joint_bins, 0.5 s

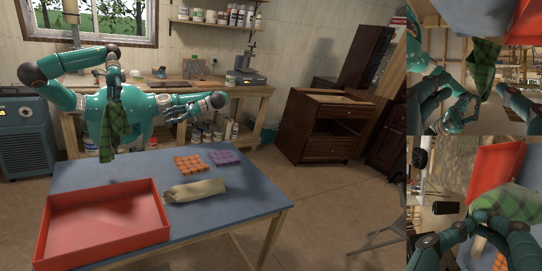R joints 158 55 -61 116 90 -112 -105, 436 -56 367, 75 -4 -66, -63 -31 -71, 0, tips 0 -6 143, 12 6 145, -12 7 145. L joints 109 96 -57 103 -12 69 23, 448 154 287, -14 -93 -34, 99 -15 1, 62, tips 0 40 145, 12 -40 146, -12 -40 146. Torso joints 321. Base. Camera 1330 -113 689, -79 40 -46, 40 91 11

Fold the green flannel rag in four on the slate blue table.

113 129 145 94 160 143 111 0 128 128 128 128 128 128 128 128 128 128 128 128 128 128 128 128 113 128 126 128 128 130 128 128 130 128 128 128 128 128
